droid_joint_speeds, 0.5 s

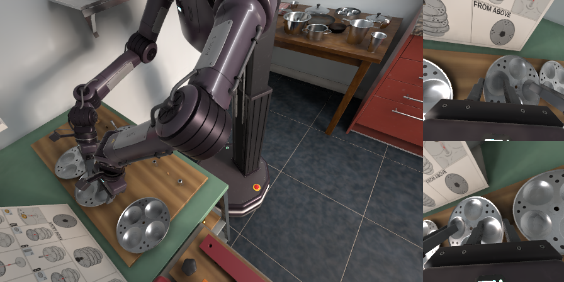R joints 36 3 -37 54 -36 -40 -120, 632 39 856, 39 39 -83, 26 -92 -30, 43. L joints 68 40 -107 85 -25 -28 -38, 593 168 856, 54 -11 -84, 27 -91 30, 43. Torso joints 842. Base. Camera 356 617 1460, -23 -59 -77, -88 46 -9

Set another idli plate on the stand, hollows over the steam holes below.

[-0.20, 0.07, 0.37, 0.79, -0.51, -0.59, 0.46, 0.62, 0.35, 0.20, 0.10, 0.48, -0.43, 0.01, 0.16, 0.62, 0.000, 0.000, 0.000, 0.000]
